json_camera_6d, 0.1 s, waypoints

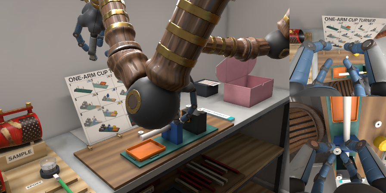R 119 78 965, 5 94 33, 17 -33 93, 26, tips 0 -23 178, 23 -1 177, 1 23 178, -23 1 178. L -168 -166 914, -19 62 76, 14 -75 65, 53, tips 0 37 179, 36 0 179, 0 -36 179, -37 0 179. Base. Camera 515, -5 -95 -32
{"right": {"position": [0.119, 0.078, 0.965], "rotation": [-0.983, -0.013, 0.181, 0.175, -0.328, 0.928], "gripper": 0.026, "thumb": [0.000, -0.023, 0.178], "index": [0.023, -0.001, 0.177], "middle": [0.001, 0.023, 0.178], "ring": [-0.023, 0.001, 0.178]}, "left": {"position": [-0.168, -0.166, 0.914], "rotation": [-0.972, -0.228, -0.057, 0.138, -0.751, 0.646], "gripper": 0.053, "thumb": [0.000, 0.037, 0.179], "index": [0.036, 0.000, 0.179], "middle": [0.000, -0.036, 0.179], "ring": [-0.037, 0.000, 0.179]}, "base": [0.000, 0.000, 0.000]}

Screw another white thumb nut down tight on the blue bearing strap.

{"right": {"position": [0.120, 0.078, 0.965], "rotation": [-0.970, 0.129, -0.208, -0.238, -0.296, 0.925], "gripper": 0.030, "thumb": [0.000, -0.025, 0.179], "index": [0.025, -0.001, 0.178], "middle": [0.000, 0.025, 0.178], "ring": [-0.025, 0.000, 0.178]}, "left": {"position": [-0.168, -0.166, 0.914], "rotation": [-0.972, -0.228, -0.057, 0.138, -0.750, 0.646], "gripper": 0.054, "thumb": [0.000, 0.037, 0.179], "index": [0.036, 0.001, 0.179], "middle": [0.000, -0.036, 0.178], "ring": [-0.037, 0.000, 0.179]}, "base": [-0.001, 0.000, 0.000]}
